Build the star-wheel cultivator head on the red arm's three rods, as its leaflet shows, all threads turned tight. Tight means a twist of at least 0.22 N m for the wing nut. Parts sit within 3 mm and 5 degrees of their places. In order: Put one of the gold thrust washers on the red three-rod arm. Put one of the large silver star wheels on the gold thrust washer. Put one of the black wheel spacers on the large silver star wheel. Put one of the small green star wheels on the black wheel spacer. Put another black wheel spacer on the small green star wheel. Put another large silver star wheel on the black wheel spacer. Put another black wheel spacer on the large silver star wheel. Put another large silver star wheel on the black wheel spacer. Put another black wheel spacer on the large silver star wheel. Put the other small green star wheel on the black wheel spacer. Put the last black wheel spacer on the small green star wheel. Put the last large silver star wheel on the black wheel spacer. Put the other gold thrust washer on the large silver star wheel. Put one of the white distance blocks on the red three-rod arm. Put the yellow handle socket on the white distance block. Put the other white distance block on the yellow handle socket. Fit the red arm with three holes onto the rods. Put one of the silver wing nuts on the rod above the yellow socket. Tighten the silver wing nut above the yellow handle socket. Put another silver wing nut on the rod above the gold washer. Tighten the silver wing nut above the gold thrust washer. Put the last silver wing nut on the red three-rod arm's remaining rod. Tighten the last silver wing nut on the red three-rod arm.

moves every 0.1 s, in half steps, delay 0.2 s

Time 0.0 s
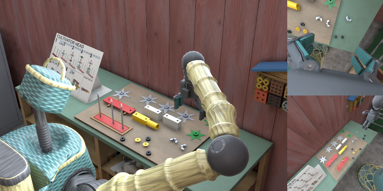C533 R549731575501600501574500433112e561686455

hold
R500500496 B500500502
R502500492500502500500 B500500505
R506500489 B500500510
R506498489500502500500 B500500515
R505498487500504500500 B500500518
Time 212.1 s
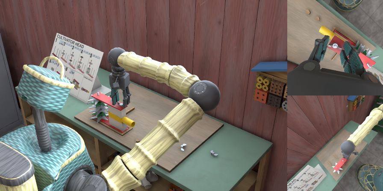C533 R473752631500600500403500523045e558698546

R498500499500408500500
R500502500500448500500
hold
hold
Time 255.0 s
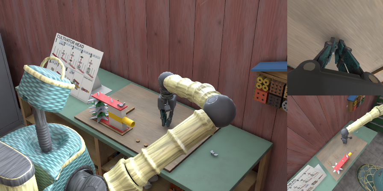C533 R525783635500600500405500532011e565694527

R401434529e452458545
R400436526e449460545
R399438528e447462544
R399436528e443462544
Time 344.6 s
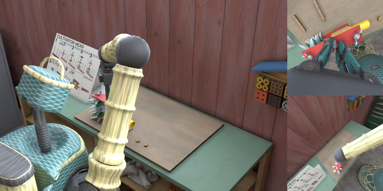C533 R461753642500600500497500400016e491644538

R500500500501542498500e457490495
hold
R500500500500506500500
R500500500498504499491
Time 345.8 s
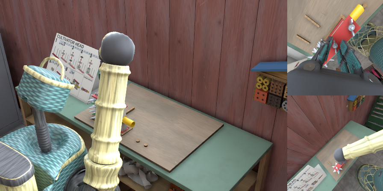C533 R461753642500600500466500406026e481641537

R500476500
R499450497500500500509
R499424488e512486461
R500408475500500500525e548492453
R500404462e583500446
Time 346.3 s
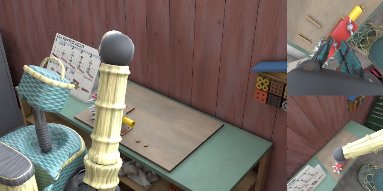C533 R460746642500600500466500406030e482640532

R501412451500500500513e595510448
R499428454e581512459
R497448467e559512474
R497474485e531508489
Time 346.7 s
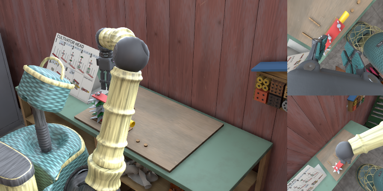C533 R461726633500600501466501406060e499640521

R500492496
hold
hold
hold
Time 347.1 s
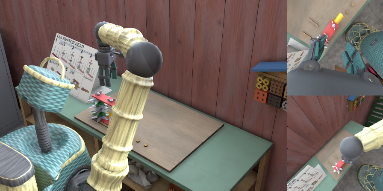C533 R461721630500600500466500406060e503641519

hold
hold
hold
hold
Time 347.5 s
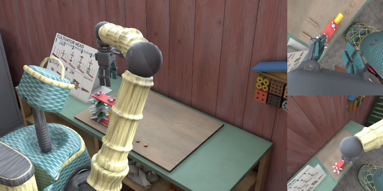C533 R461721630500600500466500406060e503641519

hold
hold
hold
hold
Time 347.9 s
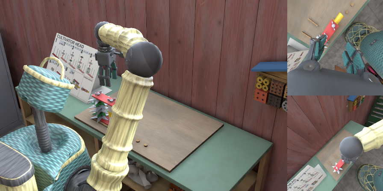C533 R461721630500600500466500406060e503641519

done
